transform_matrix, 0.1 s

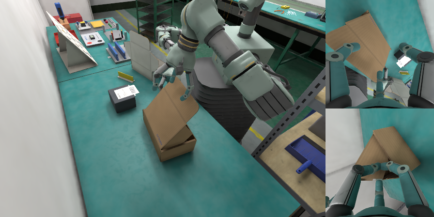R 443 232 124, 40 75 -53, -76 -5 -65, 1, tips 0 -3 143, 5 6 142, -14 6 149. L 437 351 284, 27 6 -96, 93 23 28, 99, tips 0 57 147, 50 -29 146, -50 -29 147. Base. Camera 511 802 655, -8 -69 -72, -100 8 3
right matrix: 0.515 -0.759 0.398 0.443 -0.658 -0.052 0.751 0.232 -0.550 -0.649 -0.526 0.124; gripper: 0.001; thumb: 0.000 -0.003 0.143; index: 0.005 0.006 0.142; middle: -0.014 0.006 0.149
left matrix: -0.243 0.932 0.270 0.437 0.970 0.234 0.064 0.351 -0.004 0.278 -0.961 0.284; gripper: 0.099; thumb: 0.000 0.057 0.147; index: 0.050 -0.029 0.146; middle: -0.050 -0.029 0.147
base: 0.000 0.000 0.000

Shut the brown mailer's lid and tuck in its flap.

right matrix: 0.520 -0.762 0.386 0.442 -0.653 -0.064 0.755 0.232 -0.551 -0.645 -0.530 0.122; gripper: 0.013; thumb: 0.000 0.012 0.134; index: -0.010 -0.006 0.130; middle: 0.017 -0.010 0.126
left matrix: -0.247 0.931 0.270 0.433 0.969 0.238 0.064 0.350 -0.005 0.277 -0.961 0.281
